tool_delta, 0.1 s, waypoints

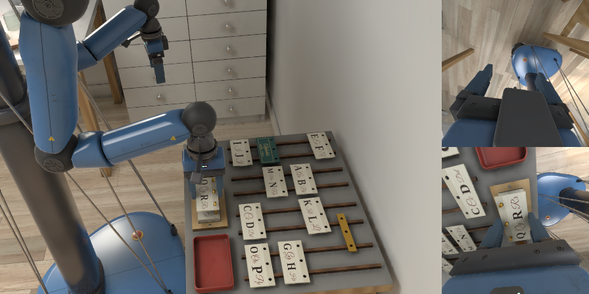R -77 815 762, 0 100 0, -100 0 -8, 54. L -249 789 1281, 0 100 0, 29 0 -96, 94. Base. Camera 880, -3 66 75, 100 5 0

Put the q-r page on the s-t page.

R500500522500500500497 L501501500 B500500500
